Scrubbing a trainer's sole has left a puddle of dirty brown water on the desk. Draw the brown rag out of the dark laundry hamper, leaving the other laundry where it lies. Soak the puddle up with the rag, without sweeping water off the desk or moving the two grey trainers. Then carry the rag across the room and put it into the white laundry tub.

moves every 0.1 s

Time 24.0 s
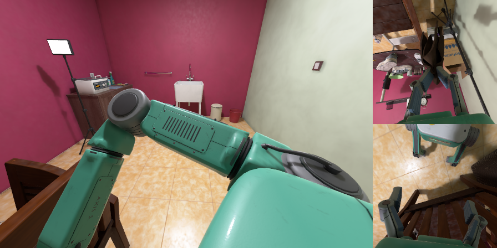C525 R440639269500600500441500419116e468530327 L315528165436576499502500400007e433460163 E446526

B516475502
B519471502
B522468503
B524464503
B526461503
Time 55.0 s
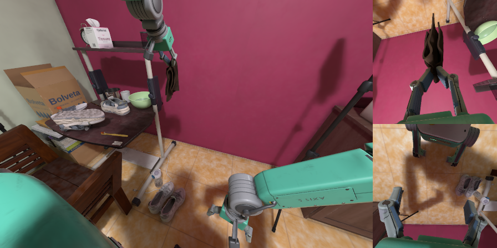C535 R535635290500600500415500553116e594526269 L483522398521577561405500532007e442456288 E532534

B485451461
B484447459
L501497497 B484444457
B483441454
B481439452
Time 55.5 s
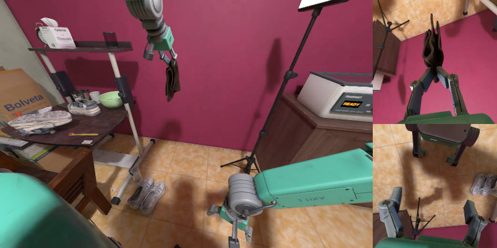C535 R535636290500600500415500553116e593526270 L483522398521577561405500532007e440456288 E532534

B480436450
B480435448
B480433447
B479431445
B478429444
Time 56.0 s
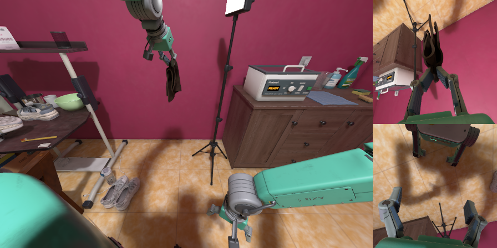C535 R535636290500600500415500553116e592526271 L483522398521577561405500532007e440456289 E532534

B478428444
B477427443
B477426442
B477426441
B477426441
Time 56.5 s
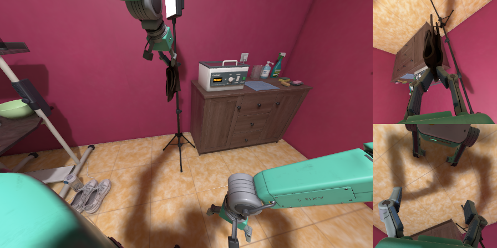C534 R535636290500600500415500553116e591526272 L482522398521577561405500532007e439456289 E532534

B476425441
B477425442
B477426442
B477427442
B477428443
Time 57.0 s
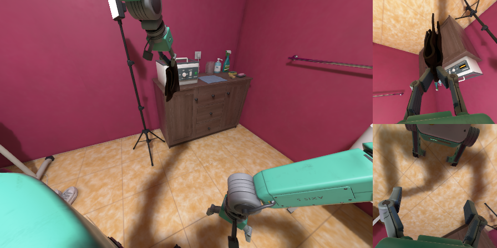C534 R534636290500600500415500553116e591526272 L482522398521577561405500532007e439456290 E532534

B478429444
B479430445
B479432447
B480434448
B481436450
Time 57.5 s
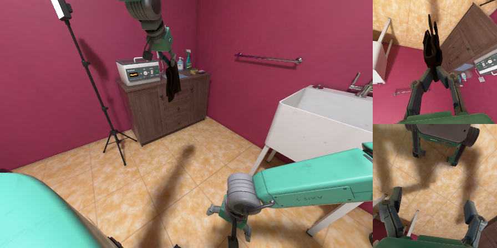C534 R534636290500600500415500553116e591527272 L482522398521577561405500532007e439456290 E532534

B481439451
B482441453
B483444456
B485446459
B485450461
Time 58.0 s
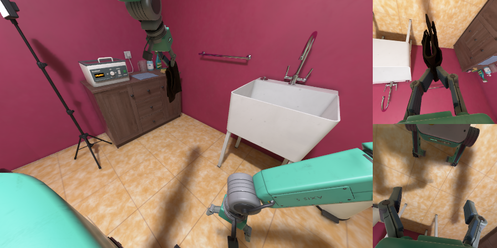C534 R534636290500600500415500553116e592527271 L482522398521577561405500532007e439456290 E532534

B486453463
B487456465
B489460468
B490464471
B491468475
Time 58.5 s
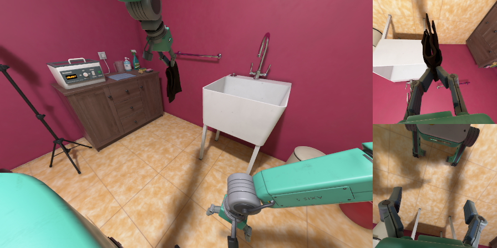C534 R534636290500600500415500553116e592527270 L482522398521576561405500532007e440456289 E532534

B492472478
B493476481
B495480484
B496484488
B497488492
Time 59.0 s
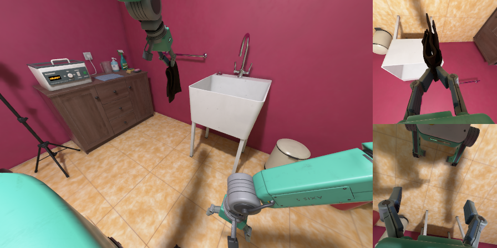C534 R534636291500600500415500553116e594527267 L482522398521576561405500532007e442456289 E532534

B498493495
hold
hold
hold
hold
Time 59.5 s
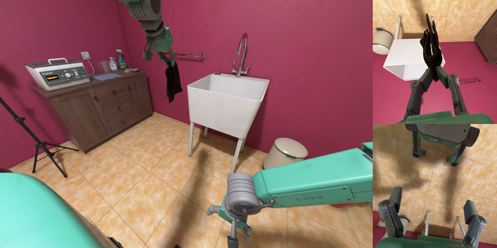C534 R534636290500600500415500553116e595527267 L482522398521576561405500532007e443456288 E532534

hold
hold
hold
hold
hold
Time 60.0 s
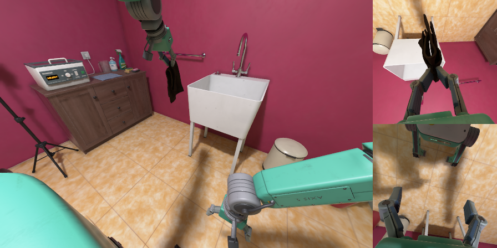C534 R534636290500600500415500553116e595527267 L482522398521576561405500532007e443456288 E532534

hold
hold
hold
hold
hold
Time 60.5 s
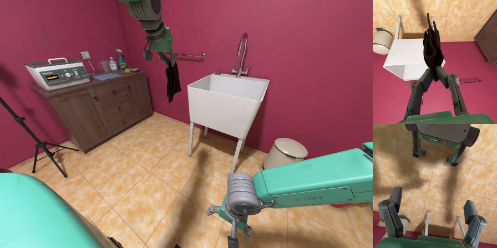C534 R534636290500600500415500553116e595527267 L482522398521576561405500532007e443456288 E532534

hold
hold
hold
hold
hold
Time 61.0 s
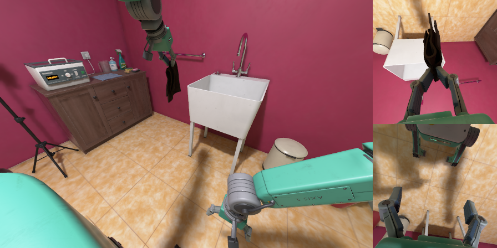C534 R534636290500600500415500553116e595527267 L482522398521576561405500532007e443456288 E532534

hold
hold
hold
hold
hold
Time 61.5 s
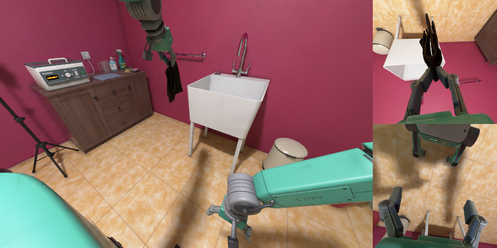C534 R534636290500600500415500553116e595527267 L482522398521576561405500532007e443456288 E532534

hold
hold
hold
hold
B501500500
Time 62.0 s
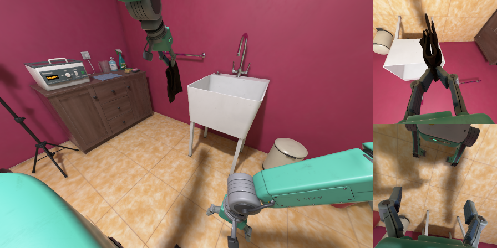C534 R534636290500600500415500553116e595527267 L482522398521576561405500532007e443456288 E532534

B505499500
B512497500
B520496500
B528494499
B535492499
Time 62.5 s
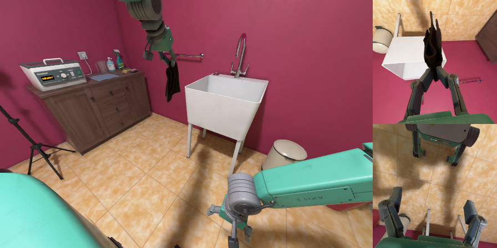C534 R535635290500600500415500553116e594527266 L483522398521576561405500532007e442456287 E532534

B542490499
B548490499
B553489499
B558487499
B562486499
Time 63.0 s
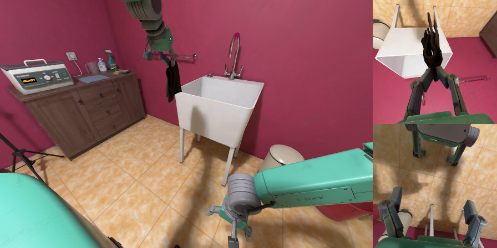C534 R535635290500600500415500553116e593527264 L482522398521576561405500532007e441456286 E532534

B566486499
B568485499
B571484499
B572484499
B573484499
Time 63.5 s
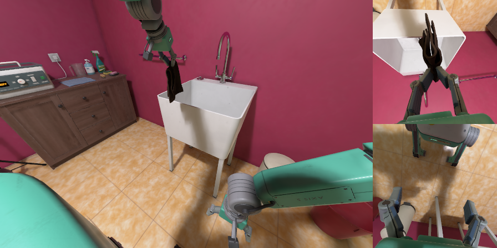C534 R535636290500600500415500553116e592527264 L482522398521576561405500532007e440456285 E532534

B572484499
B571484498
B569485498
B566486499
B563486499
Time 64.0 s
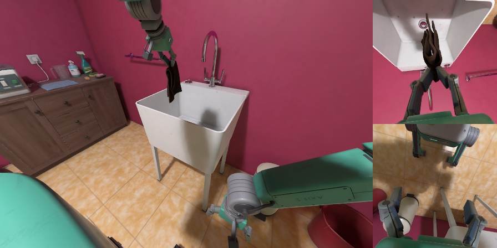C534 R534636290500600500415500553116e592527264 L482522398521577561405500532007e440456285 E532534

B558487499
B553488499
B548489499
B542491499
B536492499
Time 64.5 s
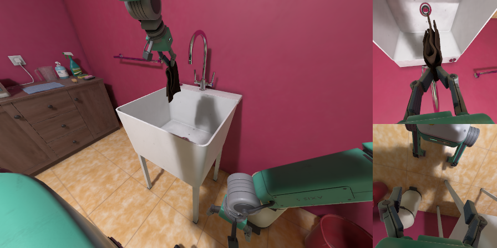C534 R534636290500600500415500553116e593526265 L482522398521577561405500532007e441456286 E532534

B529494500
B521495500
B514497500
hold
hold
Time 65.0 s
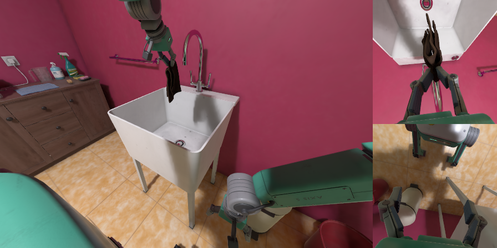C534 R534636290500600500415500553116e594526267 L482522398521577561405500532007e442456288 E532534

hold
hold
hold
hold
hold
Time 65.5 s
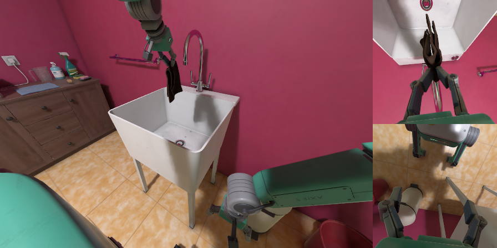C534 R534636290500600500415500553116e595527267 L482522398521576561405500532007e443456288 E532534

hold
hold
hold
hold
hold
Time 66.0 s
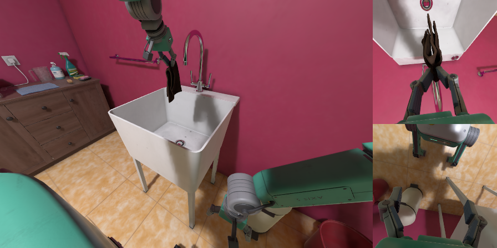C534 R534636290500600500415500553116e595527267 L482522398521576561405500532007e443456288 E532534

hold
hold
hold
hold
hold
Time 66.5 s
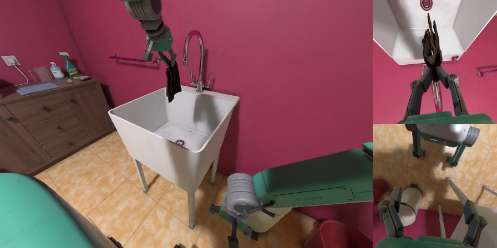C534 R534636290500600500415500553116e595527267 L482522398521576561405500532007e443456288 E532534

hold
hold
hold
hold
hold
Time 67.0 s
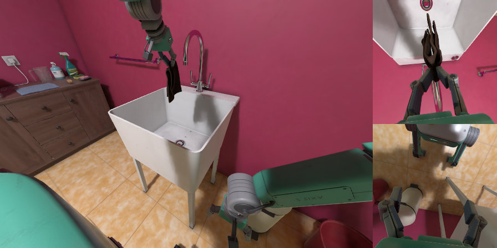C534 R534636290500600500415500553116e595527267 L482522398521576561405500532007e443456288 E532534

hold
hold
hold
hold
hold
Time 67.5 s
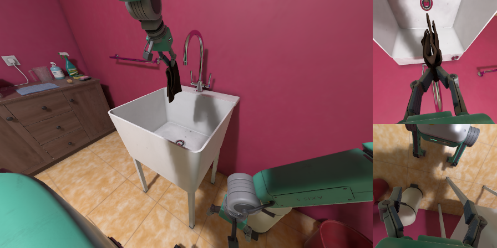C534 R534636290500600500415500553116e595527267 L482522398521576561405500532007e443456288 E532534

hold
hold
hold
hold
hold
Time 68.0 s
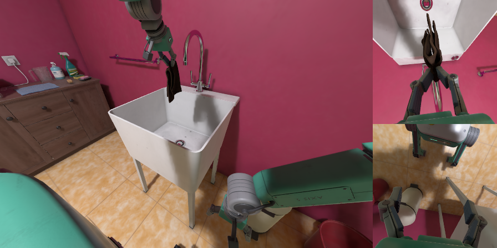C534 R534636290500600500415500553116e595527267 L482522398521576561405500532007e443456288 E532534

hold
hold
hold
hold
hold
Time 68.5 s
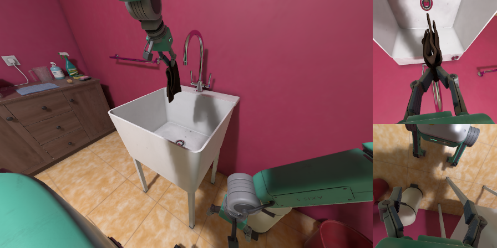C534 R534636290500600500415500553116e595527267 L482522398521576561405500532007e443456288 E532534

L501510500498500501500
L502525502495500502500
L503540505492501503500
L504548506491501503500
L504553506490501503500
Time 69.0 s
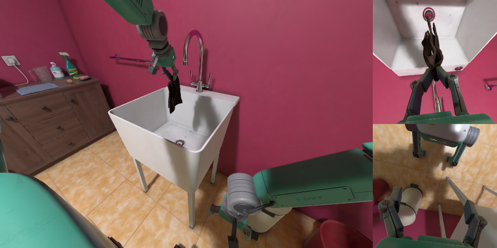C534 R534636290500600500415500553116e595527267 L483541401518584551406500533007e446460298 E532534

L504554505490500504500
L504554505490500504500
L505554506490501504500
L504554506489501503500
L504554506489501503500
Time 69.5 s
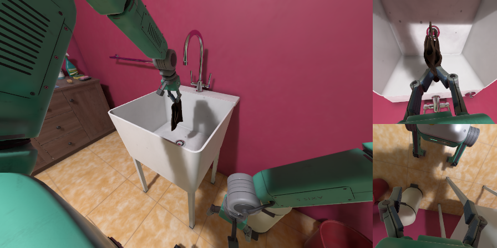C534 R534636290500600500415500553116e595526267 L486570405512594533406500533007e453473316 E532534

L503554505490501504500
L503554504490500504500
L503553503491500503500
L503554503492500503500
L501554501493501502500
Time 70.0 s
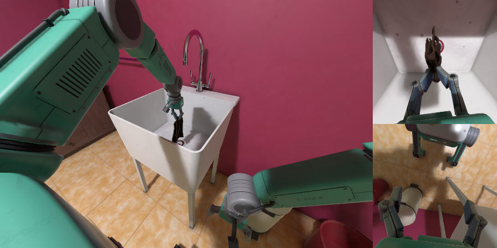C534 R534635290500600500415500553116e595526267 L487597407506598518406500534007e460492333 E532534

L501554499494500502500
L500553498495500502500
L501551498496500502500
L500546499497500501500
L500540499
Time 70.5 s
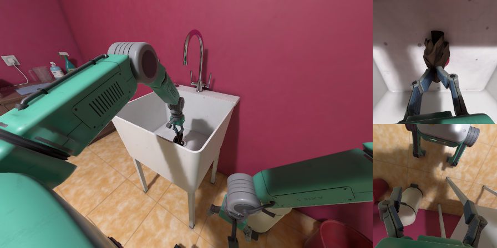C534 R534635290500600500415500553116e595526267 L487628407503600508406500533007e464514343 E532534

L500535498
L500534498500500500500
L500529499
L500523499
L500511499
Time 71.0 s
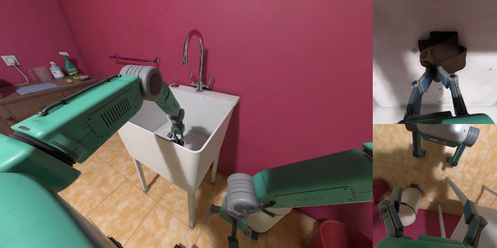C534 R534635290500600500415500553116e595526267 L487644407502600507406500533007e465528346 E532534

hold
hold
hold
L500498499500501500540
L500498499500501500540
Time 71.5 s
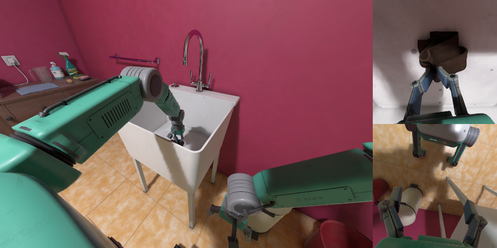C534 R534635290500600500415500553116e595526267 L487644407503600507406500534007e465529346 E532534

L500498498500500500540
L500498498500500500540
L500498499500500500540
L500498499500500500524
L500498499
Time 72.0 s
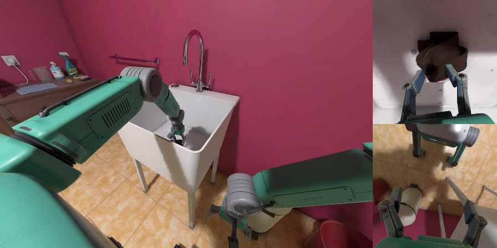C534 R534635290500600500415500553116e595526267 L487644407503600507406500534048e465529346 E532534

hold
hold
hold
hold
hold
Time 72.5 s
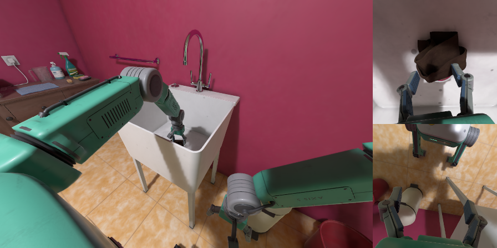C534 R534635290500600500415500553116e595526267 L487644407503600507406500534070e465529346 E532534

hold
hold
L500496499
L500487499
L500476499
